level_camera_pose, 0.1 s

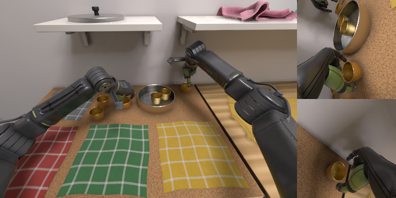R 221 351 618, 21 98 -1, 4 0 100, 48, tips 15 4 124, 15 90 125, 6 44 74, -10 40 66, -22 39 59. L -118 378 470, -26 90 34, -79 0 -61, 43, tips 15 -8 124, 16 -88 125, 6 -43 74, -10 -40 66, -21 -39 60. Base. Head -3 38. Camera 1222, 0 62 79, 100 0 0
R555588404521598499504500600048t500500500i500500500m500500500r500500500l500500500 L470595368474590534421500439043t500500500i500500500m500500500r500500500l500500500 B500500500 E500500

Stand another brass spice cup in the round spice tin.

Rr500500499 L470595368474590534421500439035t500495500i500506500r500500499
